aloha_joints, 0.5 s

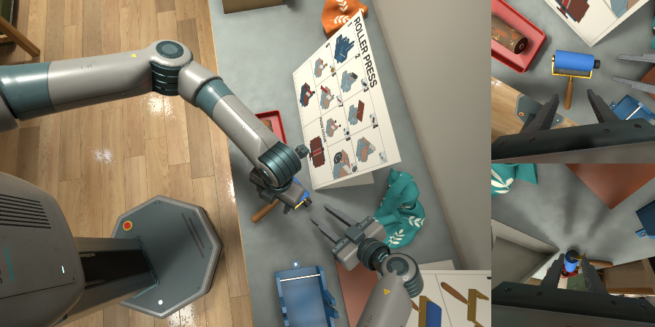R joints 59 42 -74 68 -63 70 -89, 649 -217 67, -12 70 -71, -99 -17 0, 42. L joints 66 4 -82 85 71 -87 104, 550 -120 85, -6 -13 -99, 44 -90 9, 71. Torso joints 788. Base. Camera 458 -199 890, 9 26 -96, 87 -49 -5
[1.156, 0.076, -1.429, 1.491, 1.232, -1.520, 1.821, 0.56, 1.036, 0.736, -1.288, 1.187, -1.092, 1.224, -1.551, 0.33, 0.788, 0.000, 0.000, 0.000]

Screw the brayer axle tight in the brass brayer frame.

[1.213, 0.014, -1.530, 1.514, 1.207, -1.580, 1.670, 0.59, 1.038, 0.737, -1.288, 1.190, -1.092, 1.224, -1.548, 0.33, 0.787, 0.000, 0.000, 0.000]
